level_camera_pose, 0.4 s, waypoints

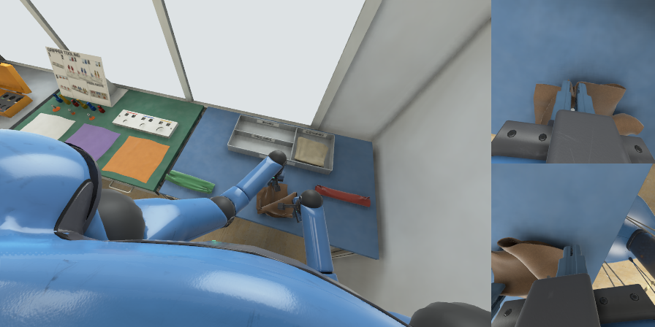R 229 843 232, 1 100 5, 14 5 -99, 2. L 129 860 399, 1 100 0, 99 -1 -13, 12. Base. Camera 897, 0 86 51, 100 0 0
R557711308501600505514505401002 L532715350501600500599499487012 B500500500

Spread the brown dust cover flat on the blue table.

R557711308501600505514505401003 L530710350501600500600499495006
